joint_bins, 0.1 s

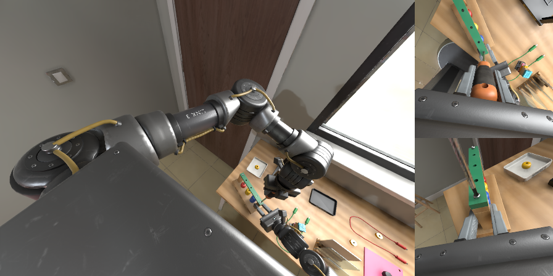R joints 15 32 -68 83 -5 3 -154, 414 -73 73, 43 77 -47, 87 -49 0, 24. L joints 85 -12 -109 87 -72 -4 31, 414 -71 264, 0 0 -100, 36 -93 0, 33. Torso joints 940. Base. Camera 110 44 870, 50 36 -78, 59 -81 0

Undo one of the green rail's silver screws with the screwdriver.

128 128 128 128 128 128 128 41 129 127 127 128 129 129 172 0 128 128 128 128
